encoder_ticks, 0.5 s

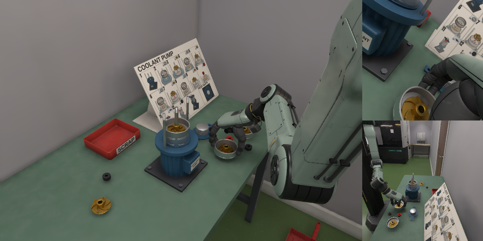R joints 60 9 81 34 -75 -68, 419 -351 45, 0 1 -100, 100 7 0, 77, tips 19 10 149, 31 105 150, 8 105 150, -13 51 67. Torso joints 755. Camera 85 327 678, 51 -63 -58, -77 -63 1
2731,2145,2975,2435,1195,1269,77,19,10,149,31,105,150,8,105,150,-13,51,67,755

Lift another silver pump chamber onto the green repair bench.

2729,2146,2943,2439,1224,1251,48,20,23,148,31,99,150,8,98,149,-13,51,67,755
